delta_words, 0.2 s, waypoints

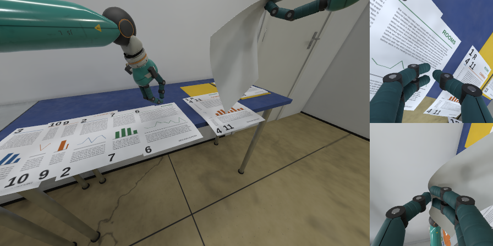R 213 -68 402, -70 17 70, 13 98 -11, 0, tips 0 -7 147, 12 6 148, -12 6 148. L -98 194 450, 23 90 36, 48 -43 77, 3, tips 0 11 145, 12 -10 147, -12 -9 147. Base. Head 0 35. Camera 1038, 0 57 82, 100 0 0

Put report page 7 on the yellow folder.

R left 20 away 50 ccw 2 open 1t500507497i500495498m500495498 L away 1 tipaway 0 open 1t500500500i500500501m500500500 B500500500
